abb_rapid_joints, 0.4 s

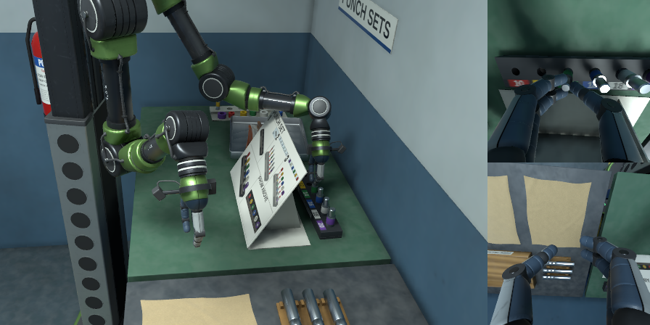R joints 44 -7 138 -15 -94 -162, 307 -479 1097, 0 0 -100, -37 93 0, 34, tips 0 -26 146, 12 25 147, -12 25 147. L joints -10 24 65 36 -78 105, 618 71 908, 0 4 -100, 17 -98 -4, 1, tips 0 9 145, 12 -11 146, -12 -8 146. Torso joints 759. Base. Camera 453 -1310 1798, -5 85 -52, 100 8 4
T_ROB_R: MoveAbsJ [44.0,-6.8,138.1,-15.4,-93.6,-162.1], vmax, fine, tool0;
T_ROB_R: g_MoveTo 34.0;
T_ROB_R: Set_thumb [0.0,-26.0,145.5];
T_ROB_R: Set_index [11.5,25.0,146.6];
T_ROB_R: Set_middle [-11.5,25.3,146.5];
T_ROB_L: MoveAbsJ [-9.5,24.5,65.1,36.4,-77.6,105.2], vmax, fine, tool0;
T_ROB_L: g_MoveTo 1.4;
T_ROB_L: Set_thumb [0.0,9.3,144.9];
T_ROB_L: Set_index [11.5,-10.7,146.4];
T_ROB_L: Set_middle [-11.5,-7.7,145.9];
Set_torso [758.6];
Set_base [0.0,0.0,0.0];

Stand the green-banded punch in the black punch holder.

T_ROB_R: MoveAbsJ [43.9,-6.8,138.0,-15.5,-93.6,-162.0], vmax, fine, tool0;
T_ROB_R: g_MoveTo 34.3;
T_ROB_R: Set_thumb [0.0,-26.2,145.8];
T_ROB_R: Set_index [11.5,25.3,146.8];
T_ROB_R: Set_middle [-11.5,25.6,146.7];
T_ROB_L: MoveAbsJ [-9.5,24.7,64.1,36.5,-76.9,104.7], vmax, fine, tool0;
T_ROB_L: g_MoveTo 0.0;
T_ROB_L: Set_thumb [0.0,0.3,141.0];
T_ROB_L: Set_index [11.5,1.0,141.4];
T_ROB_L: Set_middle [-11.5,-3.9,144.3];
Set_base [-0.1,0.1,0.0];
